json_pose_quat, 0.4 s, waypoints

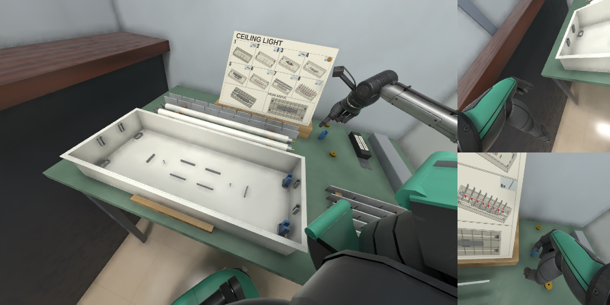R 375 -673 109, 24 13 -96, 23 -97 -7, 25, tips 15 19 124, 15 74 125, 7 44 74, -10 40 66, -21 39 59. L 461 285 141, 0 0 -100, -100 0 0, 96, tips 15 12 123, 21 -106 124, 4 -106 125, -13 -107 122, -28 -104 102. Base. Head -32 37. Camera 151 -46 428, 56 -42 -71, -52 -85 9
{"right": {"position": [0.375, -0.673, 0.109], "rotation": [0.051, -0.984, -0.112, -0.126], "gripper": 0.025, "thumb": [0.015, 0.019, 0.124], "index": [0.015, 0.074, 0.125], "middle": [0.007, 0.044, 0.074], "ring": [-0.010, 0.040, 0.066], "little": [-0.021, 0.039, 0.059]}, "left": {"position": [0.461, 0.285, 0.141], "rotation": [0.000, -0.707, 0.707, 0.000], "gripper": 0.096, "thumb": [0.015, 0.012, 0.123], "index": [0.021, -0.106, 0.124], "middle": [0.004, -0.106, 0.125], "ring": [-0.013, -0.107, 0.122], "little": [-0.028, -0.104, 0.102]}, "base": [0.000, 0.000, 0.000], "head": [-0.553, 0.647]}

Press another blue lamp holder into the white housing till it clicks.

{"right": {"position": [0.358, -0.723, 0.086], "rotation": [-0.016, -0.982, 0.113, -0.150], "thumb": [0.015, 0.020, 0.124], "index": [0.015, 0.073, 0.125], "middle": [0.007, 0.044, 0.073], "little": [-0.021, 0.039, 0.058]}, "base": [0.000, 0.000, 0.001], "head": [-0.551, 0.648]}
